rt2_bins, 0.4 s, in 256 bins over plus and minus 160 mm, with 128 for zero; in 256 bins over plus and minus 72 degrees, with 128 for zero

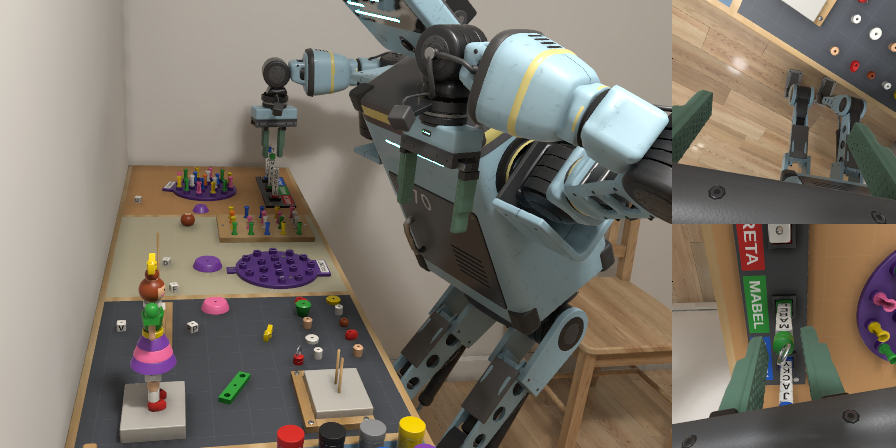R 134 -645 110, 0 0 -100, 99 -11 0, 28. L 321 244 280, 0 0 -100, 0 -100 0, 110. Base. Camera 892 926 576, -49 -80 -35, -86 50 8

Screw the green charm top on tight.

0 128 128 128 128 127 212 190 128 128 128 128 128 128 0 128 128 128
